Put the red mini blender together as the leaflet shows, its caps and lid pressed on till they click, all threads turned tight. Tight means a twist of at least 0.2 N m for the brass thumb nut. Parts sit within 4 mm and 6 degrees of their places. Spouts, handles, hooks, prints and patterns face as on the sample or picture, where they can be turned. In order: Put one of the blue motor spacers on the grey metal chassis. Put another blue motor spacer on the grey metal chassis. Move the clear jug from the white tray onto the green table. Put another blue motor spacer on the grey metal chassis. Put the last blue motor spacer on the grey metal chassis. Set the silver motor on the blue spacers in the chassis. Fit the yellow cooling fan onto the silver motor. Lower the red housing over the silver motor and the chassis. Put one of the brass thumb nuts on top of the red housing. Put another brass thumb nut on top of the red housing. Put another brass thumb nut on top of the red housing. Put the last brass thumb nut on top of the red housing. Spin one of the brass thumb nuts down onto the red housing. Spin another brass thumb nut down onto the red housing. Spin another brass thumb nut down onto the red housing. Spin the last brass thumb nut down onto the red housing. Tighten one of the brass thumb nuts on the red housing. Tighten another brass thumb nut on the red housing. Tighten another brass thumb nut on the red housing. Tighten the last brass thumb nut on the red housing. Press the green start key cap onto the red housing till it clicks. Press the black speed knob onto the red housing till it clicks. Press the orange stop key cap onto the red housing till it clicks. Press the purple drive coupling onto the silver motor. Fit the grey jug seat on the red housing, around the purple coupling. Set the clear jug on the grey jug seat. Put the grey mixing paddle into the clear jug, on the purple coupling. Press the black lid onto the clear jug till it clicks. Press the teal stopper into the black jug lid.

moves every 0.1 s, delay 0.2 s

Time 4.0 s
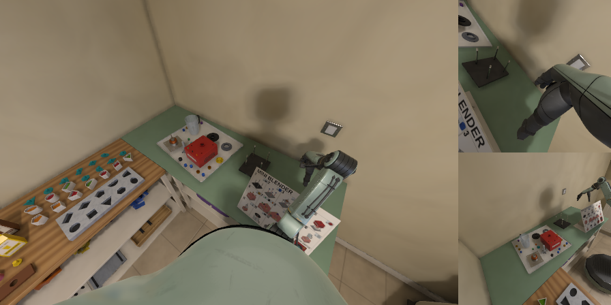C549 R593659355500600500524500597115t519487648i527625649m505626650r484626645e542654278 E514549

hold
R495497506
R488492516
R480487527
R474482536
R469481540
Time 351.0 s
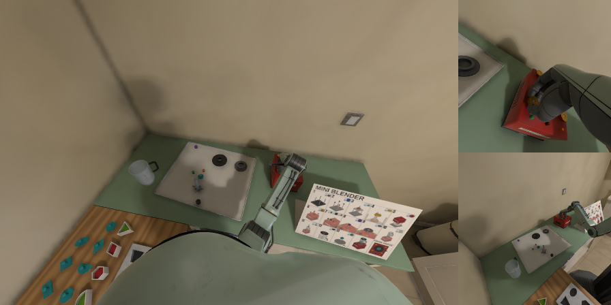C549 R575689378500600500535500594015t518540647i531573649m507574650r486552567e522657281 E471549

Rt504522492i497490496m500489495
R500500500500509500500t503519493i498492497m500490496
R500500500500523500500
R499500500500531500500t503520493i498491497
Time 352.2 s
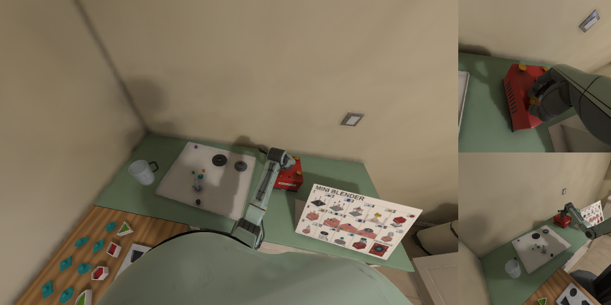C549 R574689379500600501581500558014t515540647i531572649m507575650r486552567e516657284 E471549

R500499499500519500500
R500499500500523500500
R501499500499522500500t512529488i497487495
R501499499499514500500
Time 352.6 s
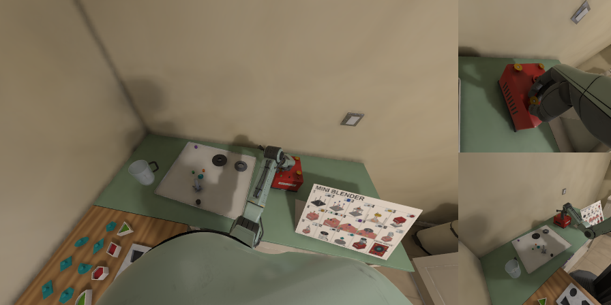C549 R575689379500600501591500542014t514540647i531572649m507575650r486552567e515656285 E471549

Rt515529488m500483492
hold
hold
Rt508515496i498494498m499491497
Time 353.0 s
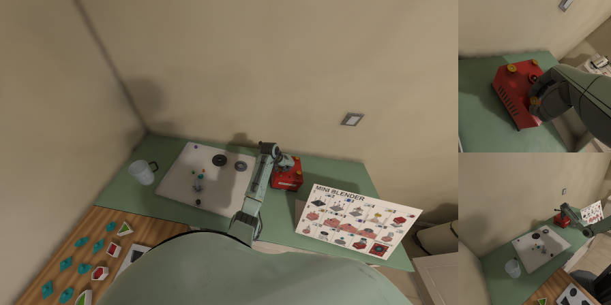C549 R575689379501600500596499527014t513540647i531572648m508575650r486552567e515654289 E471549

Rt499500500i499500500m499500500
Ri500501500
Rt501500500m500501500
Rt501500500i500500499
Ri500500499m500501500
Rt501496500i500504500m500504500r500500501
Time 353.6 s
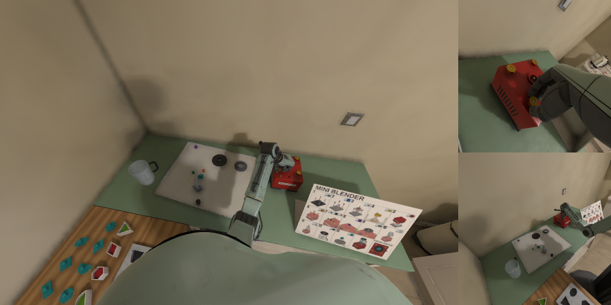C549 R575689379500600500596500527018t512538647i532574649m508576650r486552567e515654290 E471549

R499500500t504494500i499506501r500498505
Rt505494501i499507501r500496508
Rt505497501i499503501r500497508
Ri500500501r500499506
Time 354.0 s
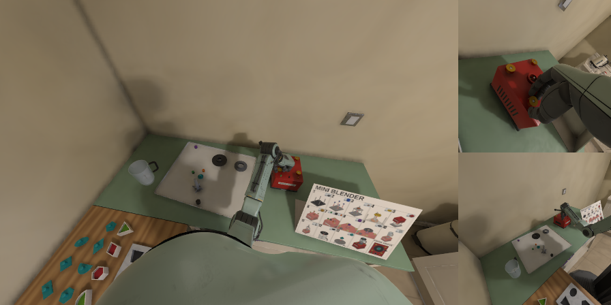C549 R575689379500600500596500526028t515533648i531579649m508580650r486551570e515654290 E471549

Rr500500505
R500500500500495500500i500499500
R500500499500487500500
R500500499500486500500
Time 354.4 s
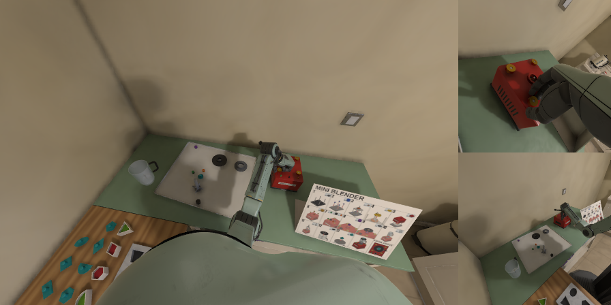C549 R575689379500600500596500527030t519531648i531581650m508580650r486549578e515654290 E471549

hold
hold
hold
R500500500
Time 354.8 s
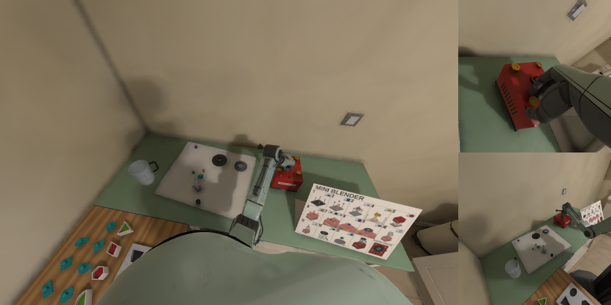C549 R575689379500600500591500541030t519531648i531580650m508580650r486549579e515656287 E471549

hold
Rt501503500i500497500m500496500
Rt501506500i500493500m500493500
Rt500509500i500490500m500490500
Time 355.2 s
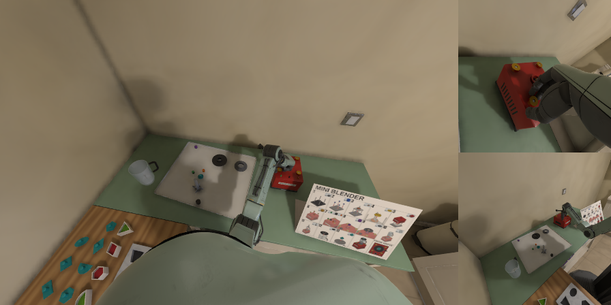C549 R575689379500600500591500541030t519531648i531580650m508580650r486549579e515656287 E471549

Rt500510500i500498500m500494500
Rt500505499i499497499m500497498
Rt502518493i498491496m500492494r500500497
Rt503527489i497485495m499486493
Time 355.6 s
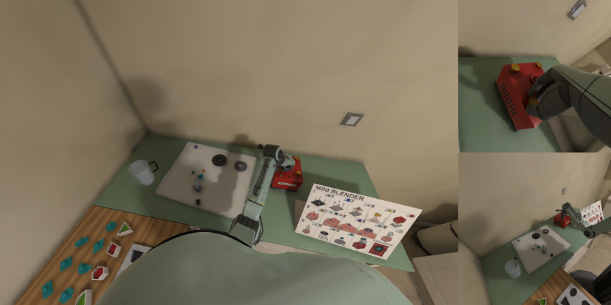C549 R575688379500600500591500541019t519537649i531575651m508574651r486549579e515656287 E471549

Rt502520493i498488496m499489495r500500496
Rt503523492i498486496m500486495r500500497
Rt504527490i498484495m500485494r500500497
R500500500500506500500t505530488i497483494m500483493r500501497
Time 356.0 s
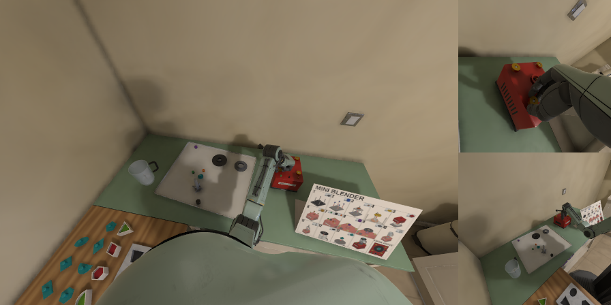C549 R575689379500600500591500541016t519539648i531574650m507574649r486549575e515656287 E471549

R499500500500520500500t504531488r500501497
R499500500500531501500t505532487m499483492r500501497
R499500500500535501500t507532487r500501497
R499500500499536500500
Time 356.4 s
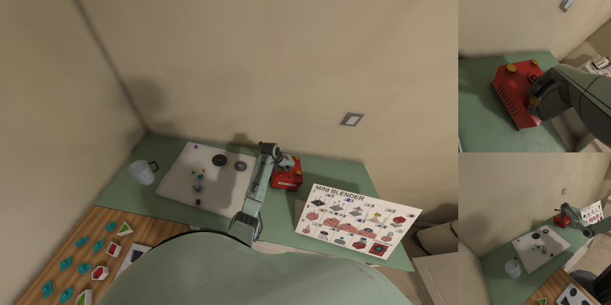C549 R575689379500600501597500522016t516539648i532573650m509575650r486550572e515655289 E471549

R500500499499536500500t513532487m498479491r500501497
R499500498500530500500
R498500496500516501500i498490496m497477490r500501499
R498500496499505501500
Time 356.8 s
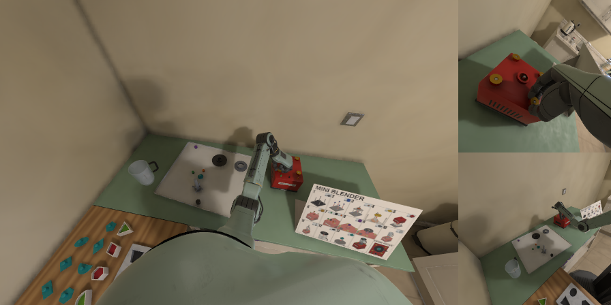C549 R575689379501600501595499467015t515539648i531568649m510578651r486551568e516644304 E471549

Rt513532487m497476489
hold
Rt507517494i498494497m500488495
Rt500501500i500499500m501499500
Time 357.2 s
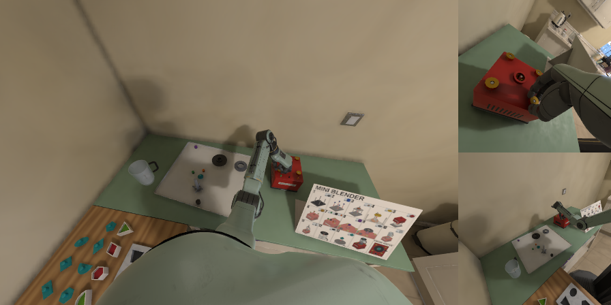C549 R575689379501600500593499464013t516541647i532570649m507575650r486552568e516643305 E471549

Rt500499500i499500500m501501500
Ri499500500m501501500
Rt500500499i499500500m500501500
Rt500499500i500500499m500501500
Rt500496500i500503500m500505500
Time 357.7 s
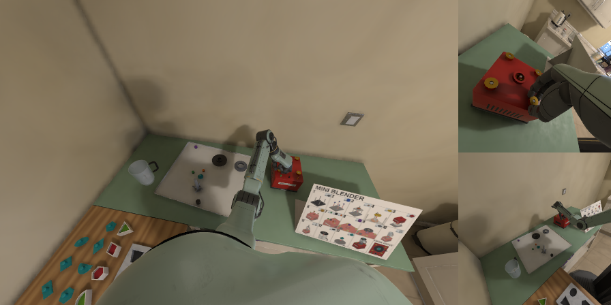C549 R575689379500600500593500464018t515538648i532572649m508578651r486552568e516643305 E471549

Rt502493501i499508500m500506499r500498505
Rt503494501i498509500r500499506
Rt503497501i498508500m500501499r500499506
R500498500i499502501m500498500r500499506
R500494501t501500500r500499505
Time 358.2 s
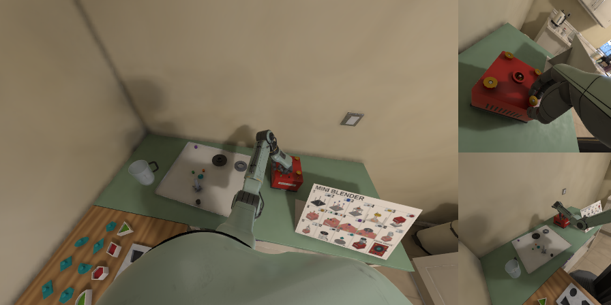C549 R575689379500600500593500463030t517532648i532580649m508583650r486550572e517643306 E471549

R501489500500494500500t501500500i500498500r500499504
R503485499500480500500
R504486498500470500500
R506492498501467500500r500500501
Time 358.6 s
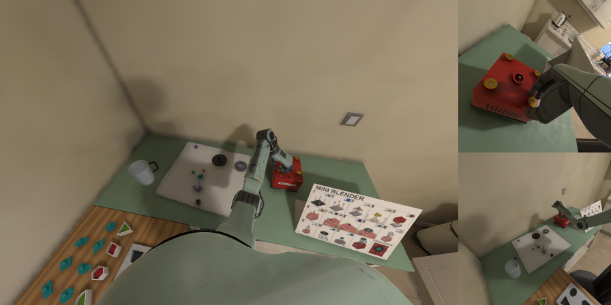C549 R575686379500600500594500467031t519531649i531582650m508581650r486549578e517643305 E471549

R507498498501466500500
R509501498500467500500
R510501498500467500500
R511500498501466500500
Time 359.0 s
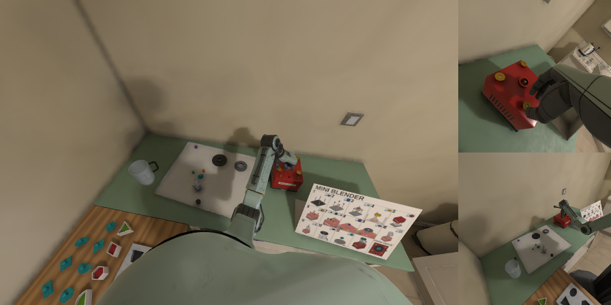C549 R577682379500600500599500515031t519531649i531581650m508581650r486549580e517651294 E471549

R511500497501466500500
R512500497501467500500
R513500498501467500500
R514500498500468501500
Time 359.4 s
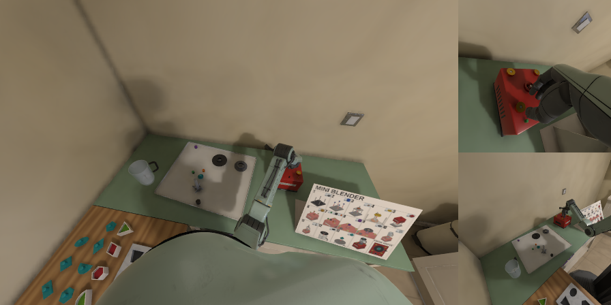C549 R582682377500600500579500562031t519531649i531581650m508581650r486549580e520655286 E471549

R515500497500468501500
R515500497501467500500
R516500497501467500500
R516500496500467501500
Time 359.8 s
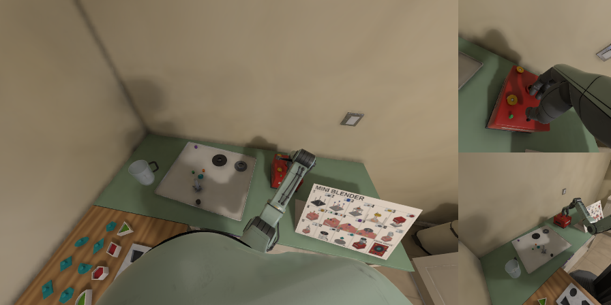C549 R588682376500600500540500592031t519531649i531581650m508581650r486549580e529653284 E471549

R517500496500467501500
R517500496500468500500
R516500497500470500500
R513499497500475500500
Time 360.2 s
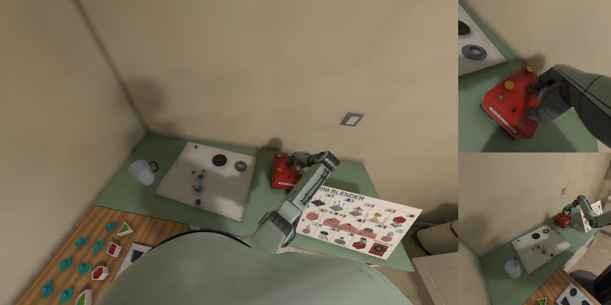C549 R595682375500600500490500599031t519531649i531581650m508581650r486549580e542645287 E471549

R512499497500479500500
R511500498500481500500
R507499499500487500500
hold
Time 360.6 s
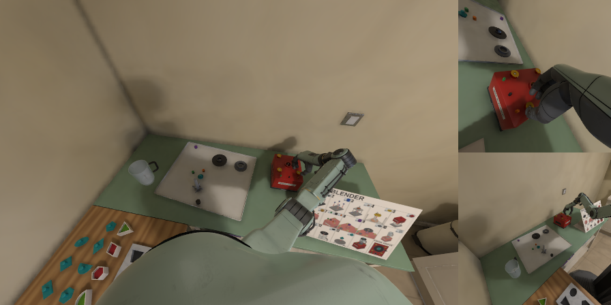C549 R601683374500600501452500588031t519531649i531581650m508581650r486549580e555631293 E471549

R500500499500499500500
hold
hold
R500497500
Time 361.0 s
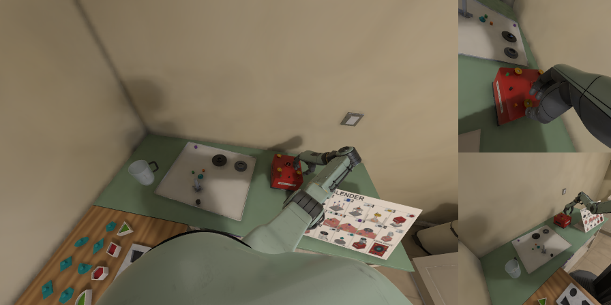C549 R603682373500600501442499581031t519531649i531581650m508581650r486549580e559624296 E471549

R500493500
R500496500
R499504500
R500506500
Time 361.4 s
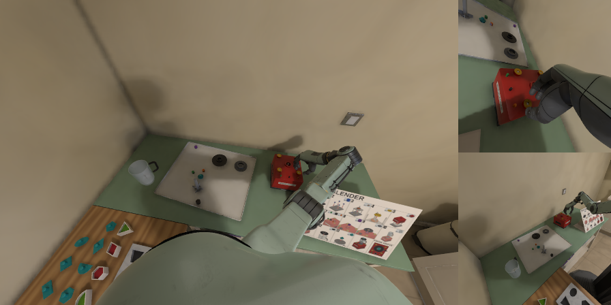C549 R603681373500600501442499581031t519531649i531581650m508581650r486549580e559624296 E471549

R500503500
hold
hold
R499506499
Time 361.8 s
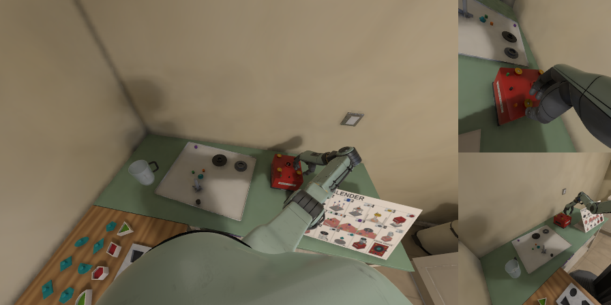C549 R603682373500600501442499581031t519531649i531581650m508581650r486549580e559624296 E471549

R498512498
R499514499
R500512500
R500507500
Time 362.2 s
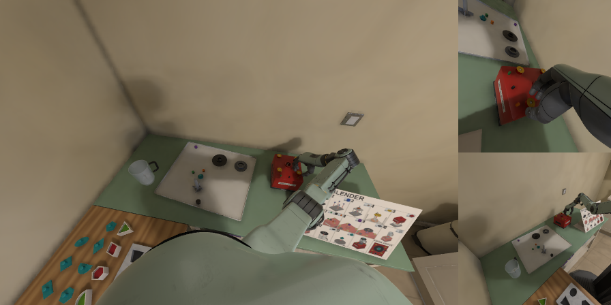C549 R602686373500600501442499581031t519531649i531581650m508581650r486549580e559625296 E471549

hold
hold
Rt500501500i500499500m501498500
Rt500505500i500496500m501495500
Rt500508500i500492500m500492500
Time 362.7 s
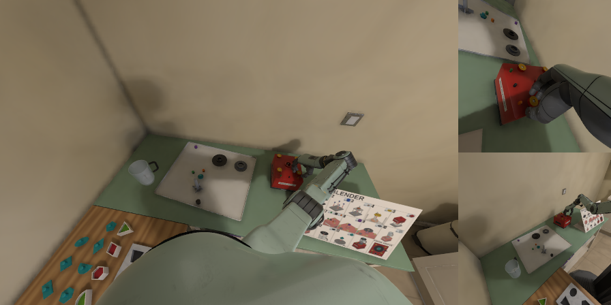C549 R602688373500600501442499581031t519531649i531581650m508581650r486549580e559625296 E471549

Rt500511500i500490500m500490500
Rt500501499i500501500m500498499
Rt501511496i499498498m499494496r500500498
Rt503524490i498492496m499489493r500500496
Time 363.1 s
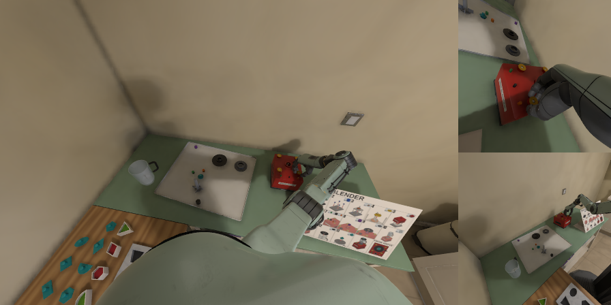C549 R602688373500600501442499581019t519537649i531574650m509576651r486549580e559625296 E471549

Rt504531487i498486495m499484492
Rt503529488r500500497
Rt503529489i498486496m499483493r500500497
R500499500500502500500r500500497
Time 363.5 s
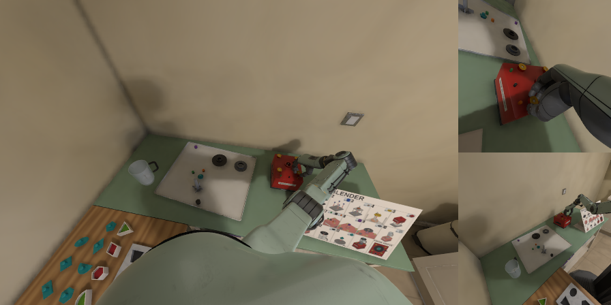C549 R602689373500600501442499581016t520540647i531574649m508576649r486549576e559625295 E471549

R500499500499510500500t503529488r500501497
R500499500500519500500i498487495r500501497
R499499500500524499500
R499499499500529499500r500501497
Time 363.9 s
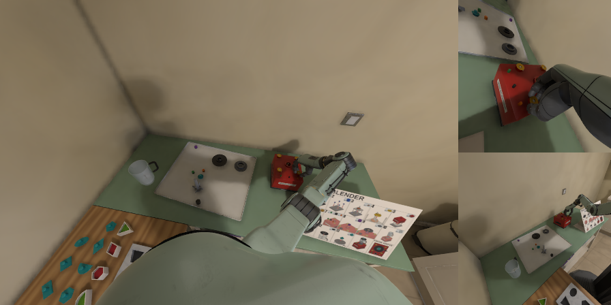C549 R602689373499600500454500589016t520540648i531574649m508576649r486550572e555631292 E471549

R499499500500532500500
R499499500500533500500
R499499500500533500500t503529488r500501498
R499499500500533500500
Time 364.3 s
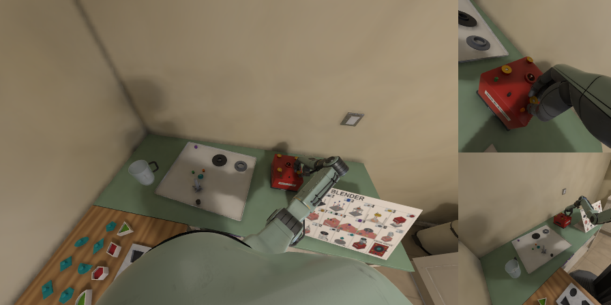C549 R602689373500600500493500600015t519540647i531574649m507575649r486551569e547642287 E471549

R499499500500534500500
R500499500500534500500
R500499500500529499500
R500499500500517499500
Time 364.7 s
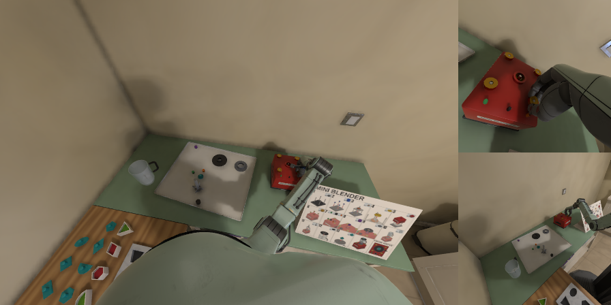C549 R602689373499600501543500590014t517541647i531573649m507575649r486552567e536650283 E471549

hold
Rt510528489m500483493
hold
Rt507519494i498492498m500489496
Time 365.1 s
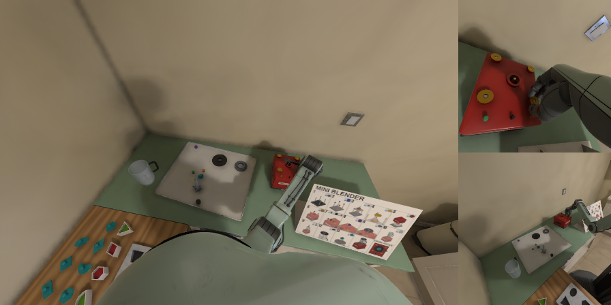C549 R602689373500600501561499579014t514541647i531572648m507575649r486552567e532652283 E471549

Rt501505499i499498500m499497499
R501499499t499500500i500501500m499500500
Rt499500500m500501500
Rt500500499i500501499
Rt500500499m500501499
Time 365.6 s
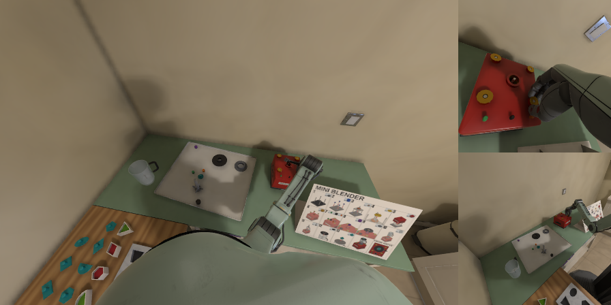C549 R602689373500600501561499579018t514539648i532574649m507576650r486552567e532652283 E471549

Rt500498499i499502499m500502499
hold
Ri499501500m500501500
Rt503497501i499503501m501501501r500499503
Rt505500501m501499500r500497512
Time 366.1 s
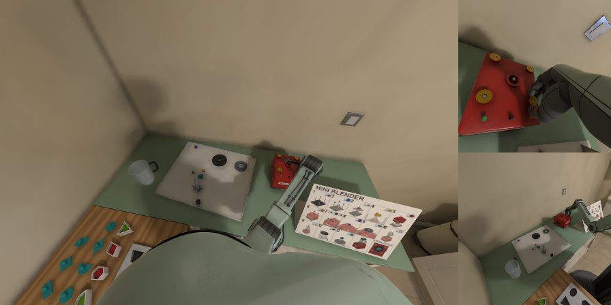C549 R602688373500600501561499579021t514537647i531577648m507579649r486552567e532652283 E471549

Rt505503500i499501500m500498499r500498508
Rt503504500i500499500m500497499r500500501
Rt501504499i500498500
Rt501503500r500500497
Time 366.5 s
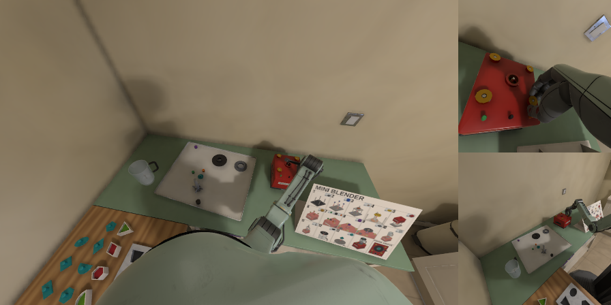C549 R602688373500600501561499579022t519538647i530579649m508578649r486549576e532652283 E471549

Rt501506499i500497500m500497499r500501497
Rt502514496i499493498m499494497r500501497
Rt503520493i499490497m499491496r500501497
Rt503520493r500501497
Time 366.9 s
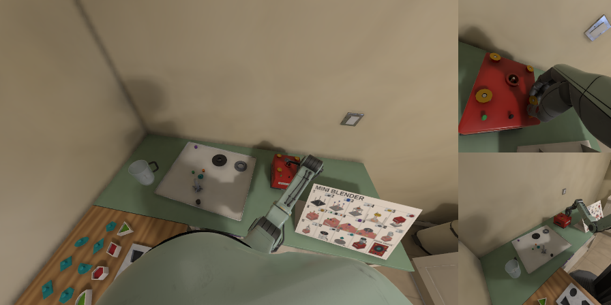C549 R602689373500600501561499579019t519539647i531579649m508577649r486550572e532652283 E471549

R500500501500504500500t503521493i498489497m500491497
R499500501500517500500t503524492i498488497m500490497
R499500502500529500500t504528489i498486496m500488496
R499500502500533500500m500487495
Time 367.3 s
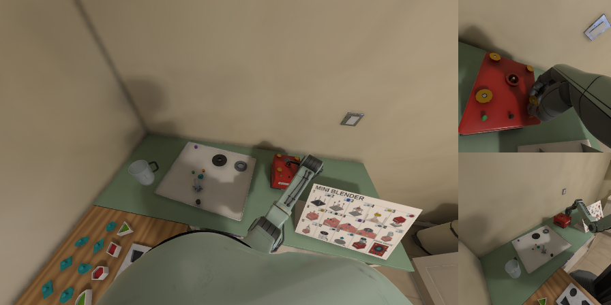C549 R602689373500600501563500578016t519541647i531577649m507575648r486551568e531652283 E471549

R499500501499534500500t509530488i498485496m499484494
R500500501499535500500t512530488m499483493
R500500500500533500500
R499500501500521500500t515530487i497488495
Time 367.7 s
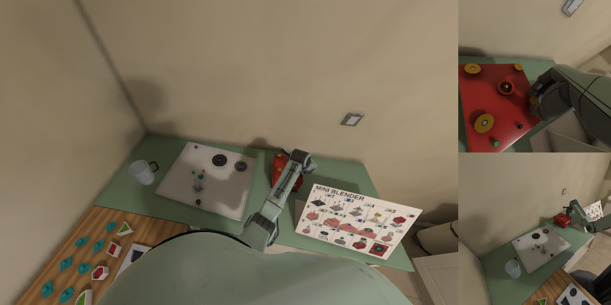C549 R601688373500600501591500542015t513541647i531574649m509577649r486551568e528651288 E471549

R499500502499508500500
R500499501t517530488i496486495m499486494
hold
R500500501500504500500t518530488
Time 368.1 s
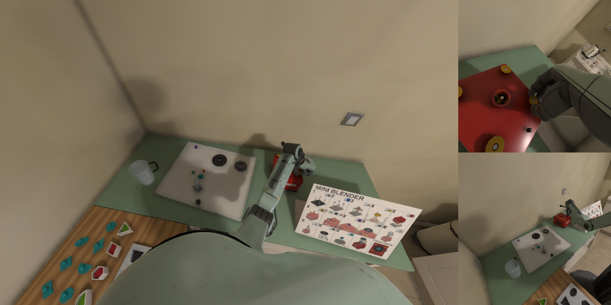C549 R601689373500600501599500512013t511543646i532575649m508574649r486551568e527648294 E471549

R500500501500517500500
R500500502500527500500t519530488
R500500502499521500500
Rt520530487i496484494
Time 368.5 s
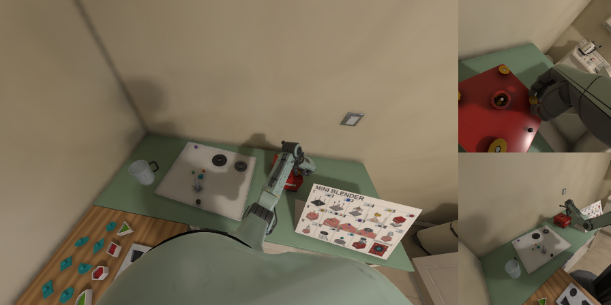C549 R601689374500600501600500502013t512543646i532575649m508574649r486551568e527647296 E471549

hold
hold
hold
Rt510524491i497489496m500488495
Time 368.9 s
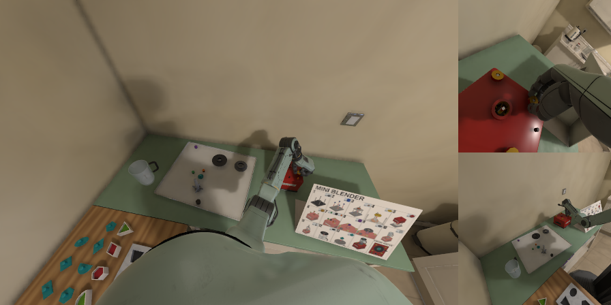C549 R601689374500600500599500484015t518541647i531575649m508576649r486551568e528643300 E471549

Rt503508498i499496499m500496499
Rt499500500i500501500m500500501
Rt500499500m500501500
R500500499i500501500
Rt501500499i500501499m500501499
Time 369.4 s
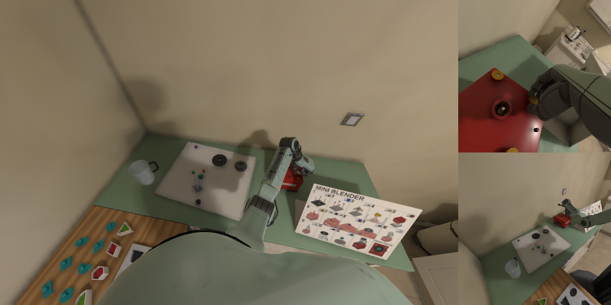C549 R601688374500600500599500484017t518540648i532575649m508577650r486551568e528643300 E471549

Rt501498500i500502500m500503500
Rt501494500i499505500m500505500r500499503
Rt502492501i499505501r500498507
Rt501495501i499503500m500501500r500497508
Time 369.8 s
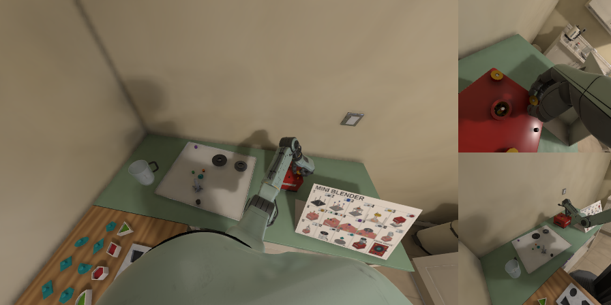C549 R601689374500600500599500483022t518537648i532579649m508579649r486551568e528643300 E471549

Ri499500500m500499500r500499507
Ri500498500r500499505
R500500500500499500500r500500503
R500500500501490500500
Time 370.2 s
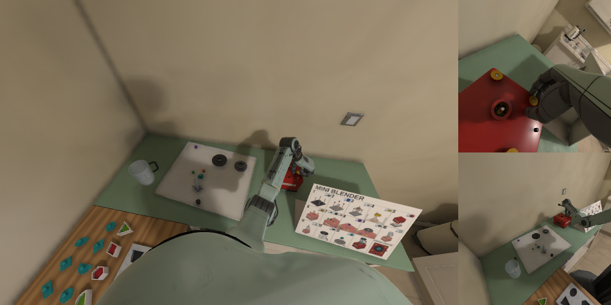C549 R601689374500600500599500483031t519531649i531582650m508581649r486549577e528643300 E471549

R500500499501481500500
R500500498500478500500
R500500499500477500500
R500500500500477500500
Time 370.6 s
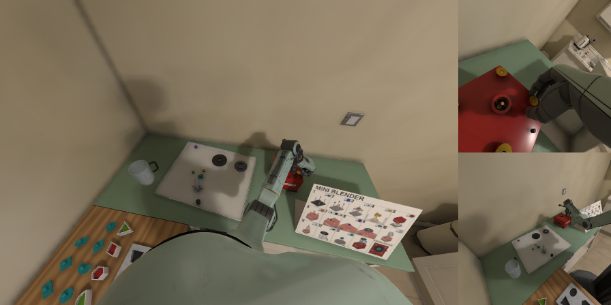C549 R601689373500600500600500502030t519531649i531580650m508581649r486548579e528646297 E471549

R500500499500479500500
R500500499501487500500
hold
hold
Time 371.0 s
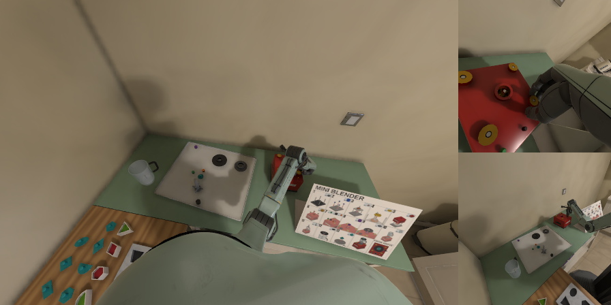C549 R601689373500600500594500534030t519531649i531580650m508581649r486548579e527650290 E471549

R499500501500500500500
Rt500502500i500499500m501499500
R500500500t500505500i500495500m501496500
Rt500508500i500492500m500492500
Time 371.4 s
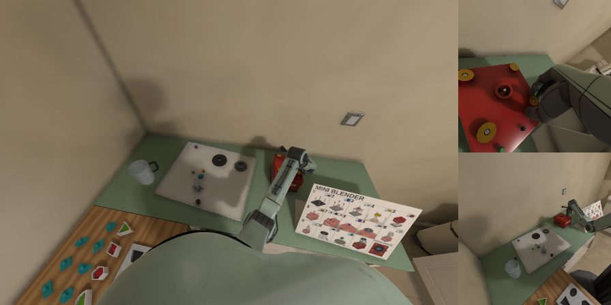C549 R601689373500600500593500536030t519531649i531580650m508581649r486548579e527651289 E471549

Rt500510500i500490500m500490500
Rt500504500i499500500m500501500
Rt500506498i499497499m500497498
Rt502519493i498491496m499491495r500500497
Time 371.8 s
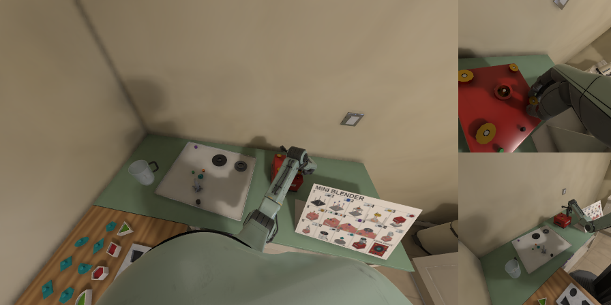C549 R602688373500600501593500535019t519537650i531575651m509576651r486548579e527651289 E471549

Rt503530488i498483494m499484493
Rt504532486i497482493m499482492r500500496
Rt503529488i497483494m499484493r500500497
R500499500500502500500t503530488m499483493r500500497
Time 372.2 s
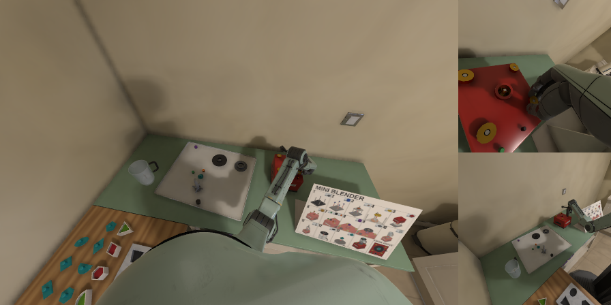C549 R601689373500600500594500535016t520540648i531574650m508576649r486549577e527651289 E471549

R500500500500515500500t501523492i498486496m499486495r500501497
R499500500500528500500t501522492i498487496m499487495r500501497
R499500500500534500500t503524492m499486495r500501497
R499500500499535500500t506527490i497487495m499484493r500501497
